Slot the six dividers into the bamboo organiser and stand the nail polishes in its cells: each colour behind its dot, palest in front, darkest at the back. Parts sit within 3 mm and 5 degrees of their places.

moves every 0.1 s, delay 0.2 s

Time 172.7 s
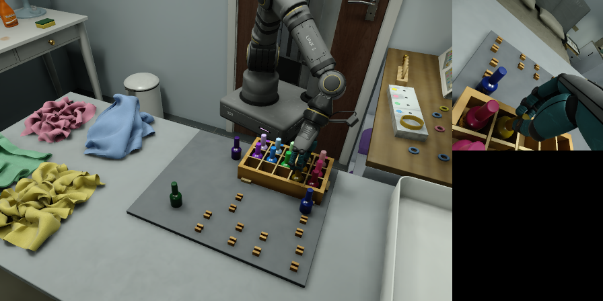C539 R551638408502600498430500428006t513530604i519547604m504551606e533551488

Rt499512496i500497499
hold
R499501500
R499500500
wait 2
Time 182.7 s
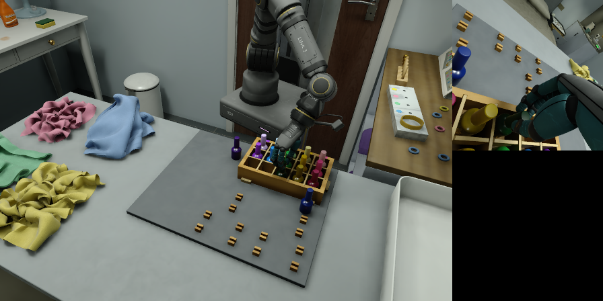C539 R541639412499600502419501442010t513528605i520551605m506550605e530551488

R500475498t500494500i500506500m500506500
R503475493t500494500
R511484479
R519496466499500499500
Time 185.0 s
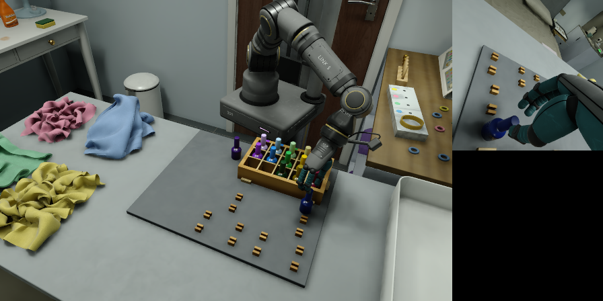C539 R554637389500600500418500442022t513523605i520557606m506557606e536564470

Rt500505500i500493500m500494500
Rt500502500i500494500m500494500
R500501500t500500499i499493499m500500499
Rt500506498i499497499m500497498
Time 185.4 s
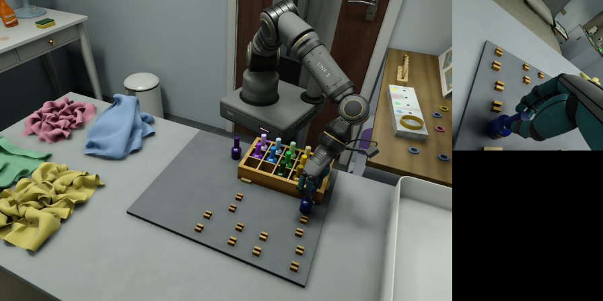C539 R554641389500600500419500442010t513528605i521550606m506550606e536565469

Rt501513496i499496498m499496497
R499499501t501518494i499495497m499493497
R499491501i499494497
R498480502t501514496i499494498
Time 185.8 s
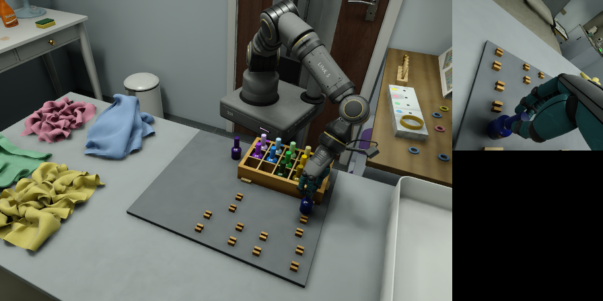C539 R554641389500600500418500442008t513528605i520548606m505550605e536565469

R492465509t501511497i498495499m500494498
R484455519
R475453530
R469456538t501512496i499493498m500493497
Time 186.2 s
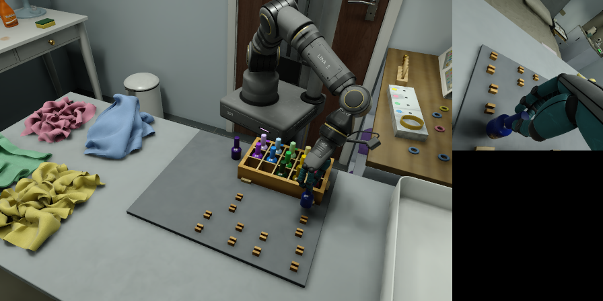C539 R553634390500600500419500442008t513529605i520549606m505550606e535563471

R465462543t501514495i499493497
R462468546t501515495i499492497m500492497
R462478546
R465491543
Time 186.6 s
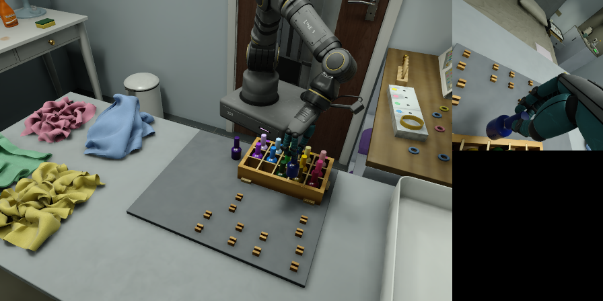C539 R543619403500600499419500442007t513529605i520549606m505550606e531551487

R475511531m499492496
R485528518
R493534506
R497530502t501511496i498495498m500494497
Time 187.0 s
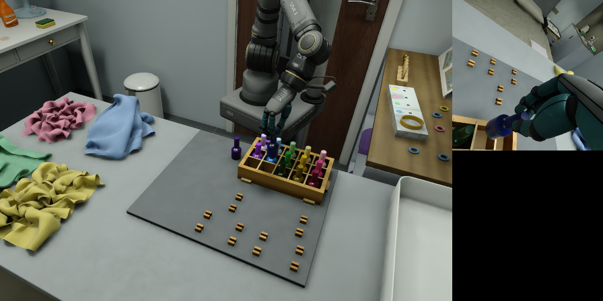C539 R532618416500600499419500442007t513529605i521548605m505550606e533545506

R499519501
hold
Rm500494498
hold
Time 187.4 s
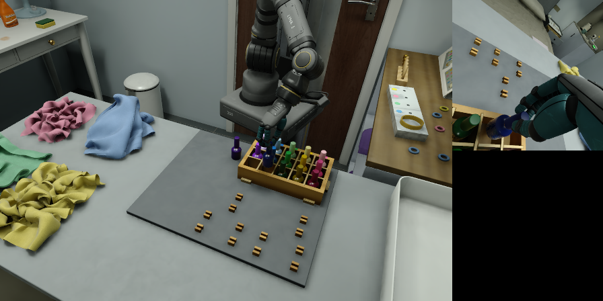C539 R531627417500600500418500442008t513529605i520549605m505550605e532545503

hold
R499503499500500501500
R499509499
R499521499499500501500
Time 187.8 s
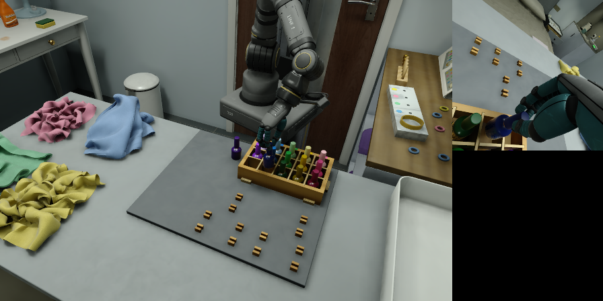C539 R531627417500600500419500442008t513529605i520549605m506550606e532545503

R499529500
R499529500
R499522500
R499511500
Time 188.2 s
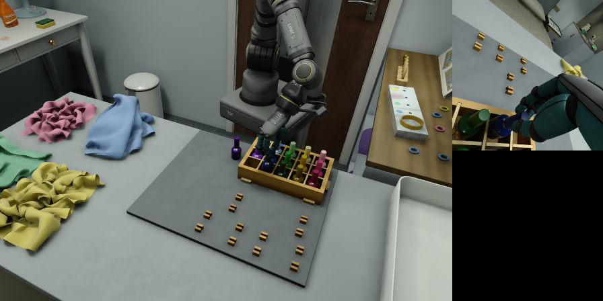C539 R531635417499600499419499442008t513529605i520549605m506550606e531546499

hold
hold
R499501501t501508498i499496499m500495498
Rt500503499i500499499m500498499
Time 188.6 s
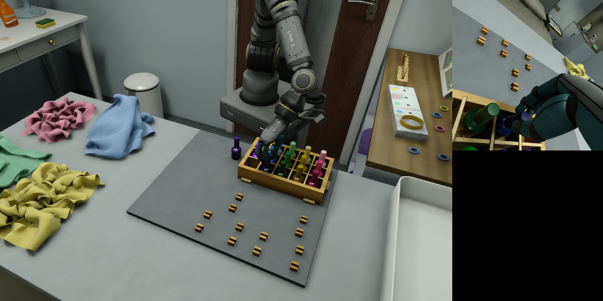C539 R531639417499600499419498442008t513529605i520549605m506550606e530547496

R499501500t500499500i500501500m500501500
R499500500t500499500i500501500m500502500
R499492500t500498500i500502500m500502500
R498481501t500498500i500503500m500503500
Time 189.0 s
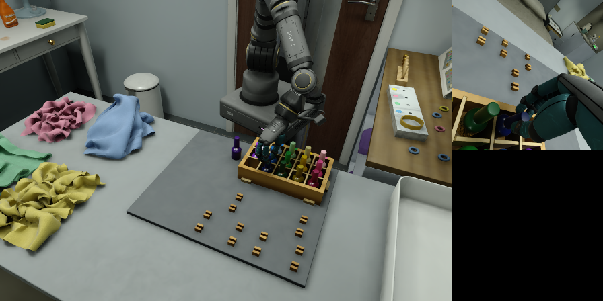C539 R531639417499600499419498442010t513527605i520550605m506551606e530547496

R494471506500503500500t500495500i500506500m500506500
R488468513500507500500t500495500i500507500
R477479526500512500500i500505500
R466493538501516499500
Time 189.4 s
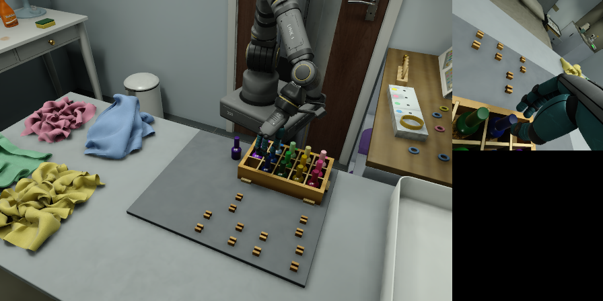C539 R530633418499600499418498443018t512524605i520554605m506555606e531546499

R460508546501518499500m500500499
R460515546501518499500
R466517540501516499500
R473515531500513499500
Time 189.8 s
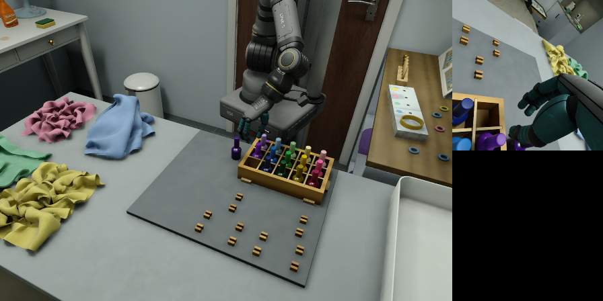C539 R519631431499600499409499460023t512521605i520558605m506558605e534544510

R483509519
hold
hold
hold
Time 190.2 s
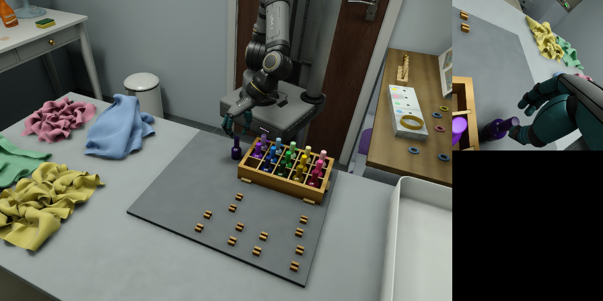C539 R510635441501600499404500473024t512521605i520558605m506557605e535544515

hold
R500508499t500506500i500495500m500496500
R500515499
R499518500t500506500i500495500m500495500
R499514500t500506500i500494500m500495500
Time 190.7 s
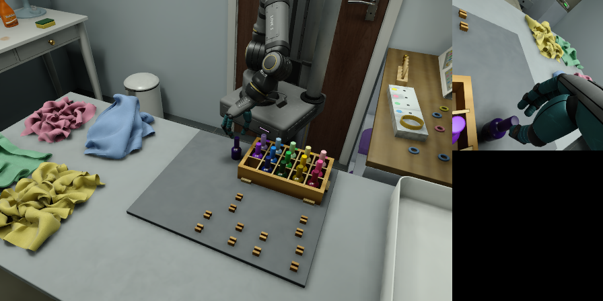C539 R510637441500600500404500473019t512524605i520556605m506556605e535544515

R499508500t500505500i500495500m500495500
Rt500502500i500494500m500498500
Rt500503499i499499500
Rt501509497i499497499m499497499
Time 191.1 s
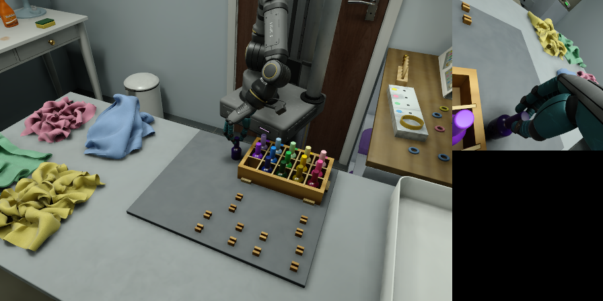C539 R510641441500600500404500473010t512528605i521550606m506551605e533544511

Rt502514495i498495498m499495498
R499499500t502516494i499493497m499494497
R499493500t502514495m500493497
R499484500t501512496
R499472499t501509497i499495498m500495498
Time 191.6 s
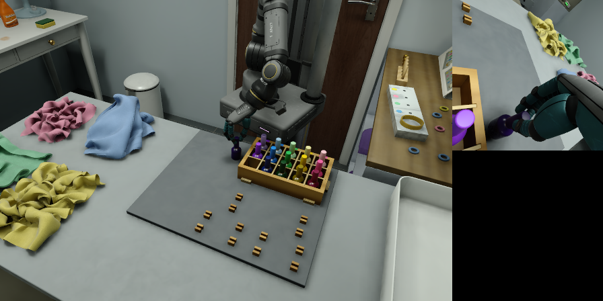C539 R510641441500600500404500473007t513530604i520549606m505551605e533544511

R501464497
R507464486
R514472474
R520485462501500500500
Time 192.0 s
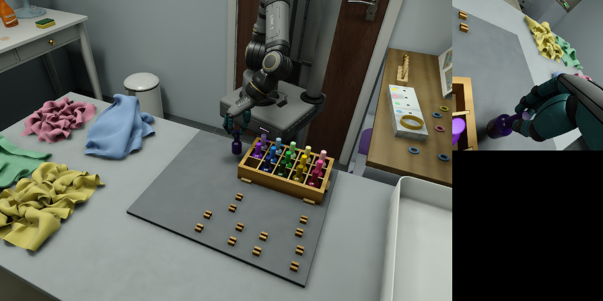C539 R510633440500600499404500473008t513530604i521549605m505551605e535544516

R522495458
R520502462t501512497m500494498
R515504471t501513496i498494498
R509504483t501514495i498493498m500493497
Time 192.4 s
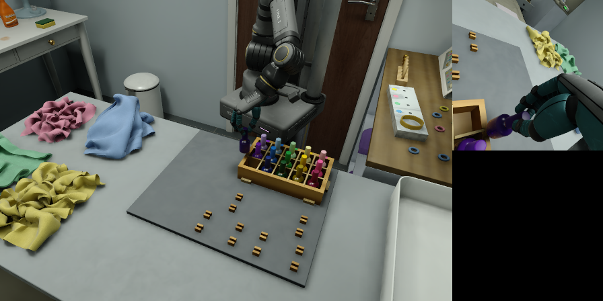C539 R517626429500600500404500473008t513530604i521549605m505551605e533544509

hold
Rt500512496i498494498
Rt500509497i499495498m500494498
hold
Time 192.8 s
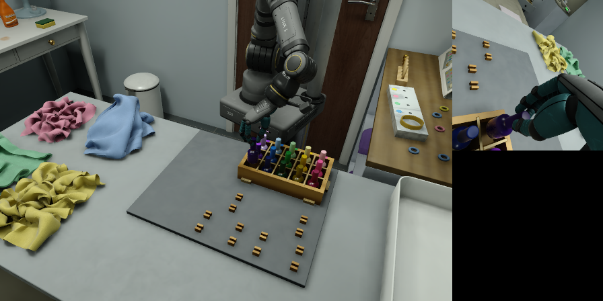C539 R521628422500600501404500473007t513530605i520549605m506551605e530546500

hold
R499503500499500502500t501510497
R500508500499500504500
R500520500
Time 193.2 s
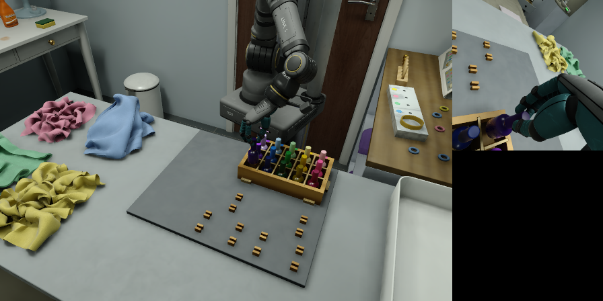C539 R521628422500600500404500473008t512529605i520549605m506551605e530546500

R500529500e492507482
R500529500
R500522500
R500511500
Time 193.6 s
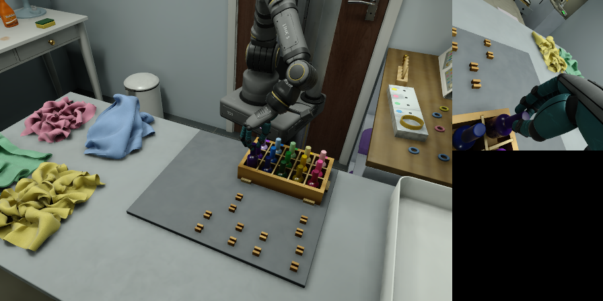C539 R521633422496600499404496473008t512529605i521549605m506551605e530547497

hold
hold
hold
R499500501501500500500t500505499i499498500m500497499
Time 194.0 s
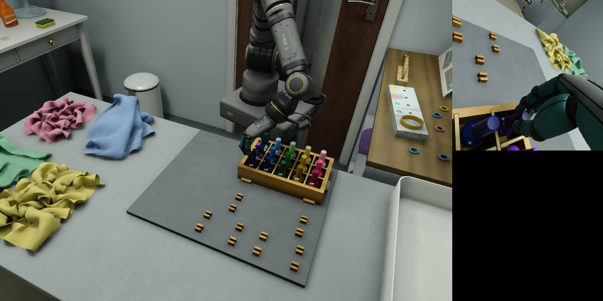C539 R521639421496600499404496473008t512529605i521549605m506551605e528549493

R499501501t500501500i500499500m500499500
Rt500499500i500501500m500501500
R499500500t500499500i500502500m500502500
R499494500t500498500i500503500m500503500
R499485500t500497500i500503500m500503500
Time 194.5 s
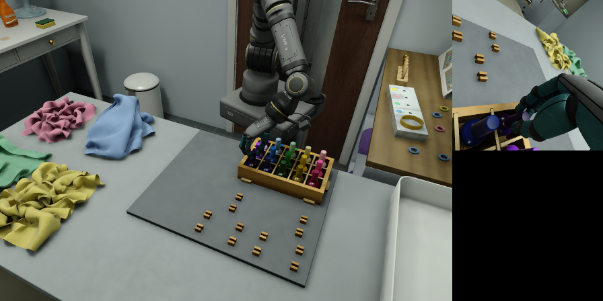C539 R521639422496600500404497473010t512528605i521549605m506552606e528549493

R500472503t500492500i500508500m500508500
R502462507m500505500
R504456511
R505455513t501498500
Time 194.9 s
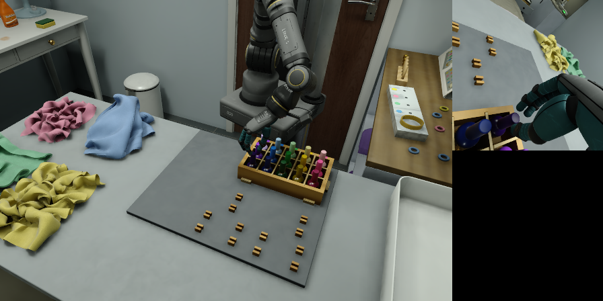C539 R521633422496600500404497473021t512523605i521555606m506558606e529548496

R505460512
R504469510i499500500
R502482506
R500492503
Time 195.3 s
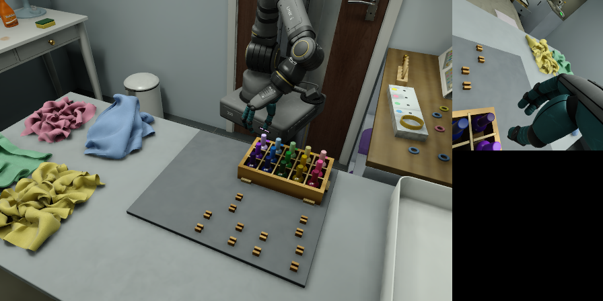C539 R523618426496600500404496473027t513520605i521559606m506559606e533545507

hold
hold
hold
hold
R498510497500500499500t500502500i500499500m499499500
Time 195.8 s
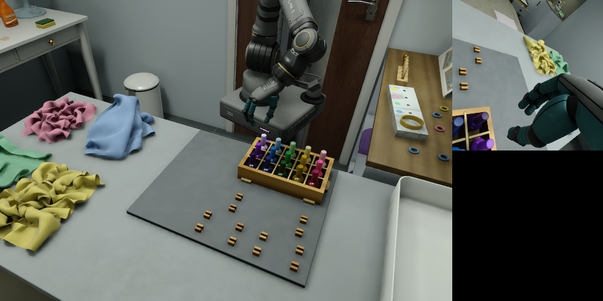C539 R524615427496600500404497473027t513519605i520559606m506559606e534544510

R496521493
R493534488500500498500
R492541486500500498500
R492540486499500497500
R494532489
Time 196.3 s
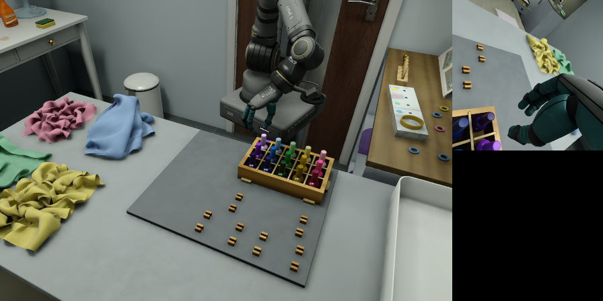C539 R523621425497600500404498473024t513521605i520558606m505558606e532545506

R496519494
hold
hold
R499500500
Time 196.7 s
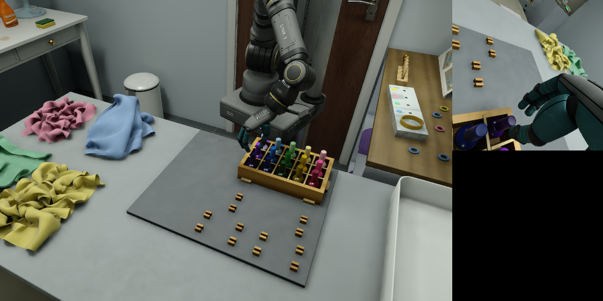C539 R521633421500600500404500473024t513521605i520558606m505558606e529547497

hold
R499501500t500505500i500496500m500496500
R499507500t500507500i500494500m500494500
R500513500i500494500m500494500
R500516500t500507499i500494499m500494499
